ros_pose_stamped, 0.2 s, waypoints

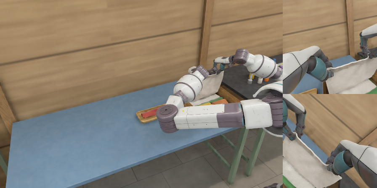R 782 -77 1069, 28 -4 -96, 93 23 27, 0, tips 18 49 153, 31 61 154, 6 63 154. L 770 114 1058, 27 -38 -89, -96 -4 -28, 0, tips 22 -47 153, 30 -66 155, 7 -60 154. Base. Camera -440 1015 1898, 78 -30 -55, -38 -92 -4
right_pose: {position: {x: 0.7823, y: -0.0769, z: 1.0695}, orientation: {x: 0.614, y: 0.776, z: 0.075, w: 0.123}}
right_gripper: {position: 0.0000}
right_thumb: {thumb_x: 0.0185, thumb_y: 0.0492, thumb_z: 0.1526}
right_index: {index_x: 0.0308, index_y: 0.0610, index_z: 0.1543}
right_middle: {middle_x: 0.0058, middle_y: 0.0627, middle_z: 0.1545}
left_pose: {position: {x: 0.7704, y: 0.1143, z: 1.0577}, orientation: {x: 0.680, y: -0.693, z: 0.237, w: 0.036}}
left_gripper: {position: 0.0000}
left_thumb: {thumb_x: 0.0222, thumb_y: -0.0467, thumb_z: 0.1532}
left_index: {index_x: 0.0298, index_y: -0.0656, index_z: 0.1553}
left_middle: {middle_x: 0.0067, middle_y: -0.0601, middle_z: 0.1540}
base: {forward: 0.0000, left: 0.0000, turn_left: 0.000}

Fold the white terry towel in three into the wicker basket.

right_pose: {position: {x: 0.7489, y: -0.0793, z: 1.0445}, orientation: {x: 0.616, y: 0.774, z: 0.075, w: 0.129}}
right_thumb: {thumb_x: 0.0259, thumb_y: 0.0818, thumb_z: 0.1378}
right_index: {index_x: 0.0285, index_y: 0.0399, index_z: 0.1442}
right_middle: {middle_x: 0.0065, middle_y: 0.0508, middle_z: 0.1477}
left_pose: {position: {x: 0.7369, y: 0.1119, z: 1.0327}, orientation: {x: 0.679, y: -0.694, z: 0.237, w: 0.035}}
left_gripper: {position: 0.0002}
left_thumb: {thumb_x: 0.0256, thumb_y: -0.0807, thumb_z: 0.1378}
left_index: {index_x: 0.0286, index_y: -0.0412, index_z: 0.1436}
left_middle: {middle_x: 0.0070, middle_y: -0.0494, middle_z: 0.1481}
base: {forward: 0.0000, left: -0.0003, turn_left: 0.000}
